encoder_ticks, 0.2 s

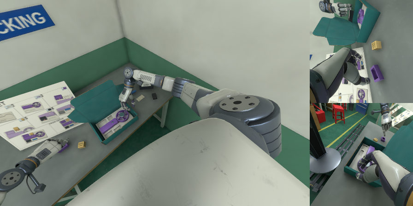R joints 48 27 -54 64 92 -89 -68, 508 -139 901, -30 -5 -95, -17 99 0, 20, tips 15 29 124, 24 64 126, 7 65 126, -10 40 66, -22 39 59. L joints 21 64 -51 97 92 -18 -87, 533 308 884, 61 8 -79, -21 98 -6, 51, tips 15 -1 124, 16 -92 126, 6 -44 74, -10 -40 66, -21 -39 59. Torso joints 819. Base. Camera 107 -42 1518, 45 -33 -83, -60 -80 0
2594,2350,1436,2781,3090,1030,1270,20,15,29,124,24,64,126,7,65,126,-10,40,66,-22,39,59,2288,2774,1465,3151,3093,1846,1063,51,15,-1,124,16,-92,126,6,-44,74,-10,-40,66,-21,-39,59,819,0,0,2048

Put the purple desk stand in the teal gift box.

2594,2350,1436,2781,3091,1030,1270,20,16,29,124,24,64,126,7,65,126,-10,40,66,-21,39,59,2248,2742,1505,3085,3199,1842,850,51,15,-2,125,16,-92,126,6,-44,75,-10,-40,67,-21,-39,59,819,0,0,2048
